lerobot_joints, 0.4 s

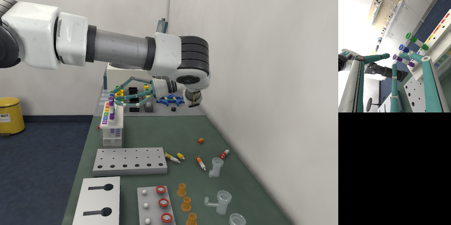R joints 20 86 -54 74 -14 95 -127, 376 -409 230, 0 97 -24, 0 -24 -97, 33, tips 0 -23 199, 20 11 199, -20 11 199. Torso joints 401. Base. Camera -460 -444 541, 89 -19 -40, -18 -98 8
{"j1.pos": 20.3, "j2.pos": 86.3, "j3.pos": -53.9, "j4.pos": 73.7, "j5.pos": -13.9, "j6.pos": 95.2, "j7.pos": -127.3, "grip.pos": 19, "thumb_x.pos": 0.0, "thumb_y.pos": -23.4, "thumb_z.pos": 199.0, "index_x.pos": 19.6, "index_y.pos": 11.1, "index_z.pos": 199.4, "middle_x.pos": -19.6, "middle_y.pos": 11.1, "middle_z.pos": 199.3, "t1.pos": 401.1, "forward.pos": 0.0, "left.pos": 0.0, "turn_left.pos": 0.0}

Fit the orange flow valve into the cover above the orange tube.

{"j1.pos": 23.1, "j2.pos": 87.9, "j3.pos": -52.5, "j4.pos": 68.2, "j5.pos": -18.1, "j6.pos": 98.9, "j7.pos": -112.3, "grip.pos": 18, "thumb_x.pos": 0.0, "thumb_y.pos": -21.4, "thumb_z.pos": 199.0, "index_x.pos": 19.1, "index_y.pos": 11.3, "index_z.pos": 199.4, "middle_x.pos": -19.6, "middle_y.pos": 11.4, "middle_z.pos": 199.7, "t1.pos": 401.1, "forward.pos": -0.1, "left.pos": -0.2, "turn_left.pos": 0.0}
